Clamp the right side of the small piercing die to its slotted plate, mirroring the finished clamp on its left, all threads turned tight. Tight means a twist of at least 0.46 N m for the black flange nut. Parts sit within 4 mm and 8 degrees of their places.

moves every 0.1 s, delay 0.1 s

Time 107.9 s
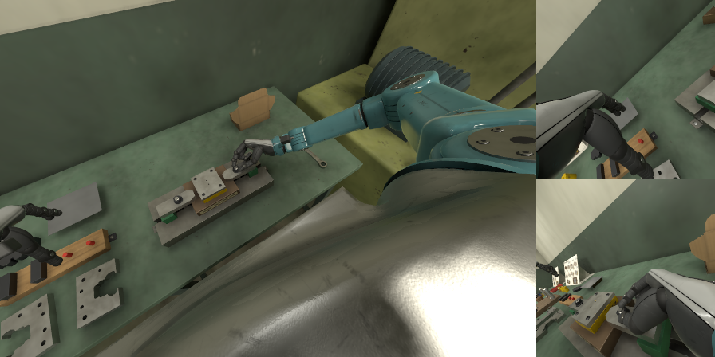C559 R474615335434537434430502571000t507537621i518558624m506545563e577556335 L385591272500600500556500417096t515512623i521394624m504394625e409593201 E466559

Rt514537478
hold
hold
R499504501t507520492i502479490
R499502501t500501500i500500501
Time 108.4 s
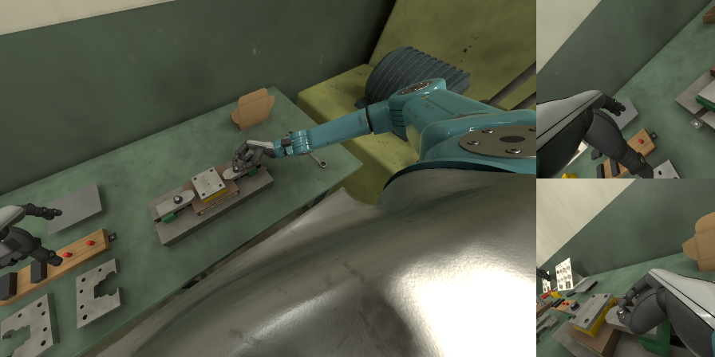C559 R474615334432537437433502574000t506537621i518558624m506545563e579557333 L385591272500600500556500417096t515512623i521394624m504394625e409592201 E466559

R498497501501501499500t500499500i500501500
R499493501t501499500i501502500
R499490500t501500499i500502499
R499489500t501499499i500503500
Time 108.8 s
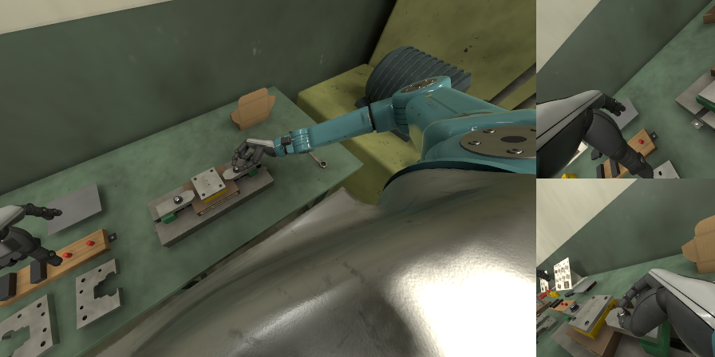C559 R474612334432538438433502574002t506535621i518559624m506545563e580555333 L386591272500600500556500417096t515512623i521394624m504394625e409592200 E466559

R499492500t504489501i499510501m500499504
R500496500t506488503i498510502m500499506
R500498500t507490503m500500506
Ri498503500m500500506
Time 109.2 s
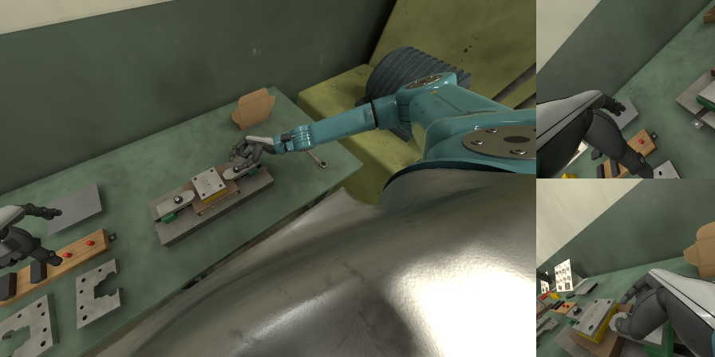C559 R474610334432538438433502574018t512524623i517569625m506544568e581554333 L386591272500600500556500417096t515512623i521394624m504394625e409592200 E466559

Rt503498501i499502500m500500505
Rm500499504
Rm500500502
Rm500500501
Rm500500501
hold
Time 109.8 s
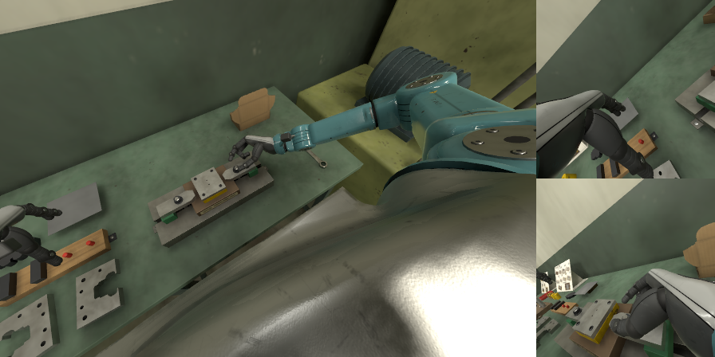C559 R474610334432538438433502574020t515522624i516571625m506544574e581554333 L386591272500600500556500417096t515512623i521394624m504394625e409592200 E466559

hold
R500500501500496500500
R499500501500491500500
R497499502500485501500
R496499503500478501500
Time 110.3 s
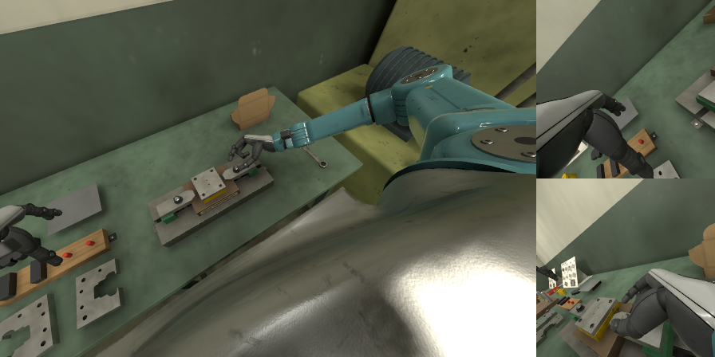C559 R474610335439537430425501566020t515522624i516571625m506544574e575551337 L386591272500600500556500417096t515512623i521394624m504394625e409592200 E466559

R495501503500472500500
R495502503500468499500
R495502502500470499500
R495502501500474499500
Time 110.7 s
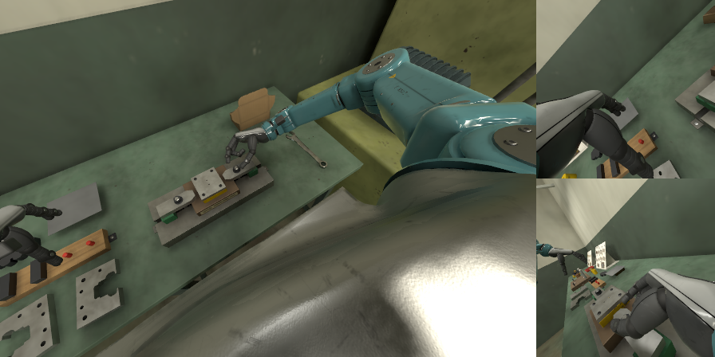C559 R473610335479538410403502524020t515522624i516571625m506544574e554549342 L386592272500600500556500417096t515512623i521394624m504394625e409592200 E466559

R497502500500481500500
R498502500500488500500
R499504500500494500500
R500507500
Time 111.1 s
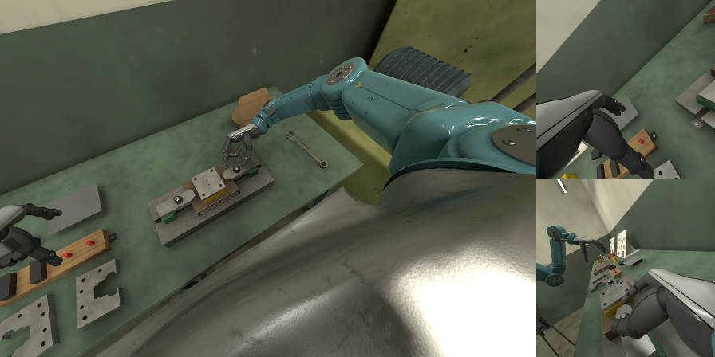C559 R473612335493538408400502508020t515522624i516571625m506544574e541553340 L386591272500600500556500417096t515512623i521394624m504394625e409592200 E466559

R500509500
R500510499
R499508499
R500506500
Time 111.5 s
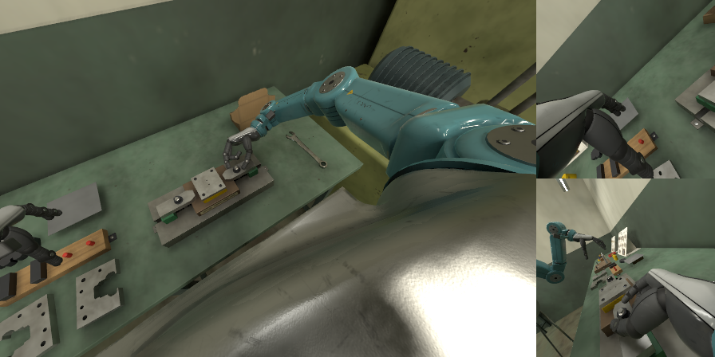C559 R473615335493538408400502508020t515522624i516571625m506544574e539556339 L386591272500600500556500417096t515512623i521394624m504394625e409592200 E466559

R500505501
hold
R500501500
hold
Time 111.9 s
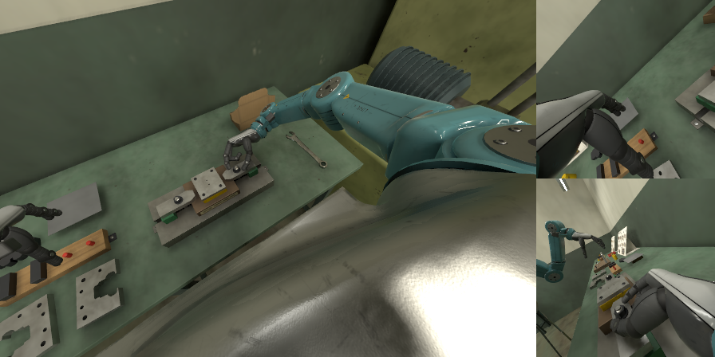C559 R473617335493538408400502508020t515522624i516571625m506544574e538558338 L386591272500600500556500417096t515512623i521394624m504394625e409592200 E466559

hold
R500501499
R500501499500499500500t500502500i499497500
Rt500504500i499495500
Ri500495500
Rt500504500i500494500
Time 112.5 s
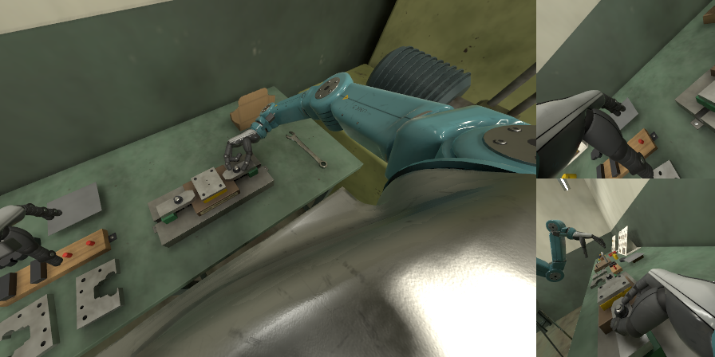C559 R473617335494538408400502507015t515526624i515567626m506544574e537558338 L386592272500600500556500417096t515512623i521394624m504394625e409592200 E466559

Rt500503500i500494500
Rt500503500i500494500
Rt500503501i500498500
Rt500503500i500500499
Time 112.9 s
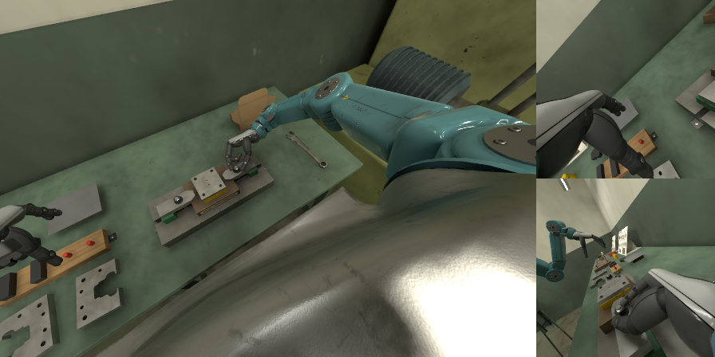C559 R473617335494538408400502507010t515529625i515563626m506544574e537558338 L386592272500600500556500417096t515512623i521394624m504394625e409592200 E466559

Rt500504500
Rt501513496i503484495m500500499
Rt502522492i504474491m500500497
hold
Rt502521492m500500497
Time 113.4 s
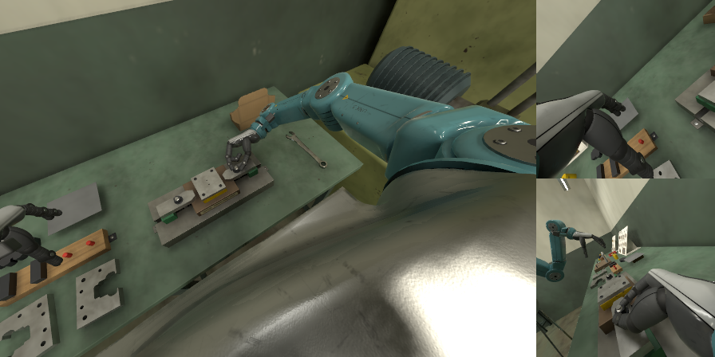C559 R473617335494538408400502507005t515531624i516559625m507544572e537558338 L386592272500600500556500417096t515512623i521394624m504394625e409592200 E466559

Rm500500497
Rm500500497
R501501500500503500500m500500497
R502501500500506500500
R503500500500511500500t502526489i505474488m500500497
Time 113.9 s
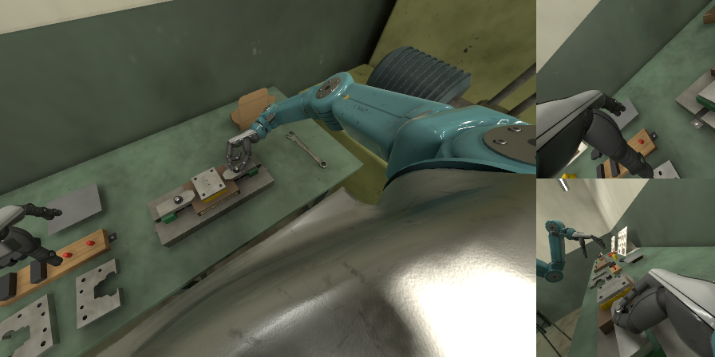C559 R473617335491538408401502511005t516531624i516559625m507544568e540557339 L386592272500600500556500417096t515512623i521394624m504394625e409592200 E466559

R503500500500515500500t503530486i506469484m500500497
R504500500500517500500t504534484i507465481m500500497e534489505
R504500500500518500500t505538481i508462477m500500497
R504501500500519500500t506541477i509458472m500501498
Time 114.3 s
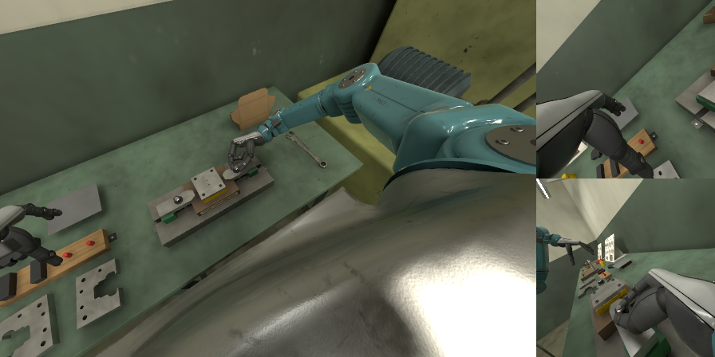C559 R473617335471537412405501531004t515533623i516560625m507544565e554553341 L386591272500600500556500417096t515512623i521394624m504394625e409592200 E466559

R503500499500519500500t507542476i510456470
R503500499500519500500m500501499
R502501500500519500500t508540478i510454469
R502501500500519500500
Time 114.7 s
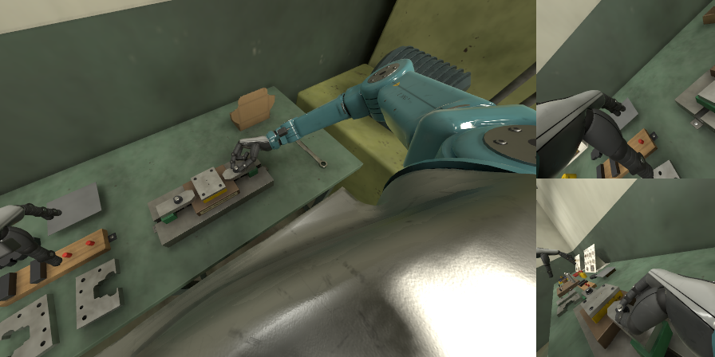C559 R474616334449537422417502555003t513536622i516562626m507545563e568553338 L385591272500600500556500417096t515512623i521394624m504394625e409592201 E466559

R502501500500518500500
R501501501500514500500
R501501501500510500500t509538479i510454469
R500502502500506500500
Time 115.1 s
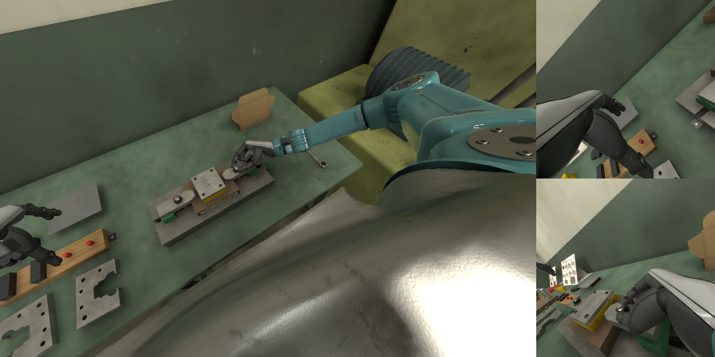C559 R474616334434537435430502571002t512537622i516563626m507545563e577556334 L385591272500600500556500417096t515512623i521394624m504394625e409592201 E466559

hold
Rt510536479i511452467
hold
R500501503501502501500
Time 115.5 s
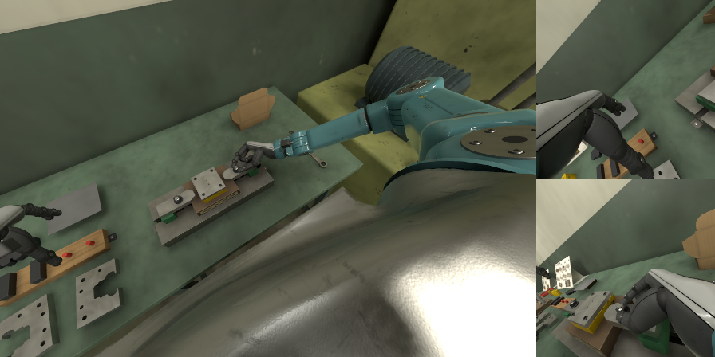C559 R474616334433537436432503573002t513537621i516563626m507545563e578557334 L386591272500600500556500417096t515512623i521394624m504394625e409592201 E466559

R500501503501504501500t510536480i510453469
R500501502500507500500
R500501502500511500500
R500501501500514500500
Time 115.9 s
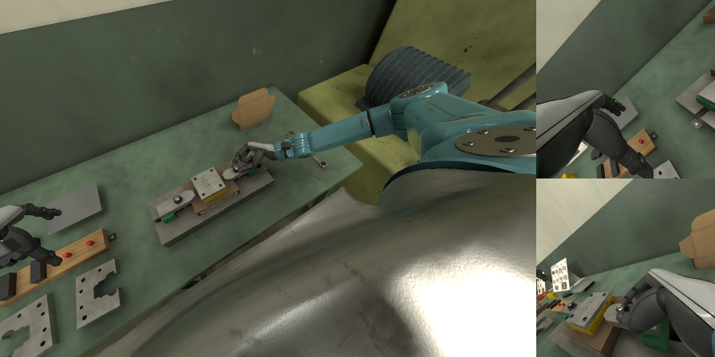C559 R474616334426537444440502580002t513537621i516563626m507545563e582560330 L386591272500600500556500417096t515512623i521394624m504394625e409592201 E466559

R500501501500514500500
R499501500500513501500
R499501500500512501500
R500501500500513501500
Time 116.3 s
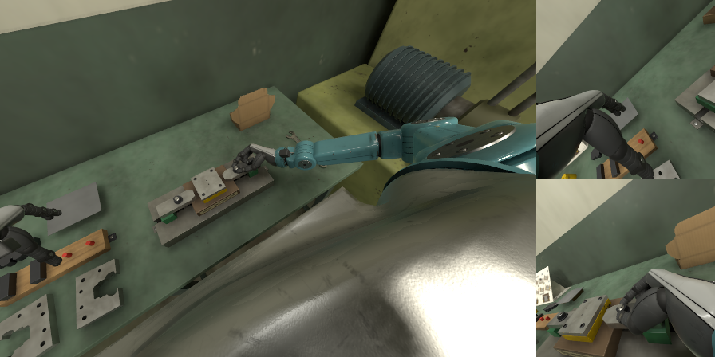C559 R474616333419537455452502588002t512538621i516564626m507545563e589572317 L385591272500600500556500417096t515512623i521394624m504394625e409592200 E466559

R501502501500514500500t512535481e502550435
R502502502501513500500
R502502502501510500500i511452468
R502502503500507501500
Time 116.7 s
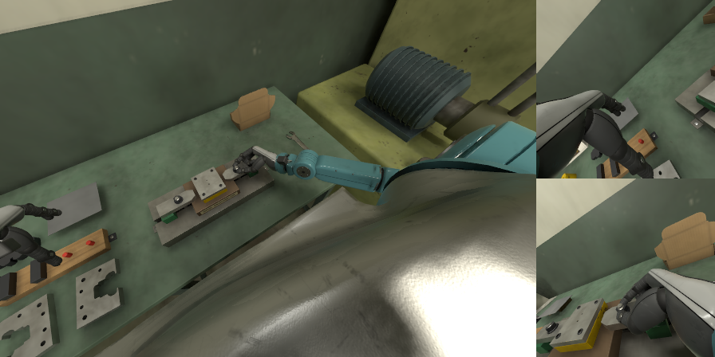C559 R474616333413538468466502594002t513538621i516564626m507545563e589587297 L386591272500600500556500417096t515512623i521394624m504394625e409592201 E466559

R502502503500504501500
R501502503
R501502503
hold
R501502503500503500500
